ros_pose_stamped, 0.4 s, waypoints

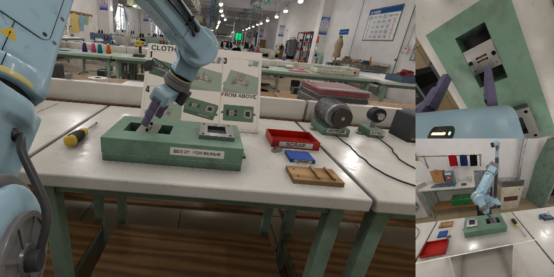R 590 -45 105, 11 46 -88, 97 -23 0, 66. Base. Camera -56 -173 298, 93 -1 -36, 3 -100 8
pose: {position: {x: 0.5899, y: -0.0447, z: 0.1050}, orientation: {x: -0.760, y: -0.602, z: -0.192, w: 0.149}}
gripper: {position: 0.0657}
base: {forward: 0.0000, left: 0.0000, turn_left: 0.000}

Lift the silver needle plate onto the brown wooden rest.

pose: {position: {x: 0.5842, y: -0.0529, z: 0.1035}, orientation: {x: -0.881, y: -0.311, z: -0.339, w: 0.114}}
base: {forward: 0.0000, left: 0.0003, turn_left: 0.000}
